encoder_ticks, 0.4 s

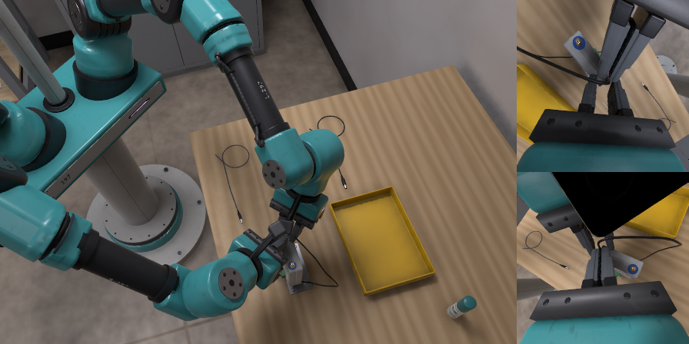R joints 1 53 84 -131 -49 58, 756 -41 146, 8 82 -57, 99 -10 0, 2. L joints -17 57 66 8 54 -76, 756 1 130, 2 -45 -89, -100 -4 0, 21. Camera 931 -278 939, -33 38 -87, 81 58 -6
2063,2655,3007,556,1487,2712,2,1858,2701,2797,2138,2661,1187,21

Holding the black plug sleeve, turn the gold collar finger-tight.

2063,2654,3006,554,1487,2714,14,1860,2699,2799,2138,2661,1185,21
